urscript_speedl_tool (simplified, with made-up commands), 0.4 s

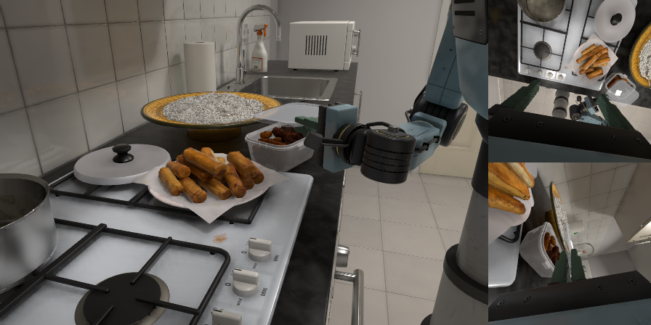R 113 206 688, -49 2 87, -2 -100 1, 7. L -77 -72 494, 0 100 0, 29 0 96, 110. Camera 322, 0 38 92, 100 1 0

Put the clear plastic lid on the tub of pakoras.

right: speedl(in_tool([0.003, -0.027, 0.007, 0.00, 0.00, 0.00]), a=5)
right: rq_move(255)
left: speedl(in_tool([0.000, 0.000, 0.000, 0.00, 0.00, 0.00]), a=5)
left: rq_move(0)
